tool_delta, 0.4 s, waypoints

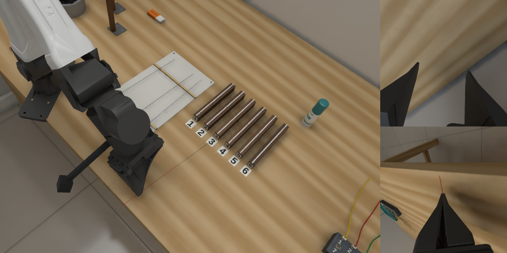R -45 574 187, 48 81 -33, -58 58 58, 0. L 22 470 963, 1 100 -2, 19 1 98, 75. Camera 1399, 9 85 52, 99 -11 0

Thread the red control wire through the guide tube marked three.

R492502501500499503500
